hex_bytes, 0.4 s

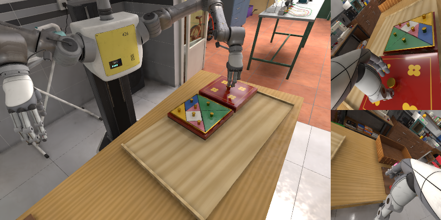R -386 367 409, 0 100 0, 36 0 -93, 104, tips 9 -10 133, 25 112 135, 6 113 135, -11 113 131. L 313 519 857, 1 100 0, 9 0 100, 41, tips 14 -22 134, 25 -79 135, 7 -79 135, -11 -43 71. Camera 609, -3 63 78, 100 5 0

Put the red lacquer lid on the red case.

80080080080080080000080080080080080080080080080080080080080480C944800800800BF38157B6800800850800800852800800800800
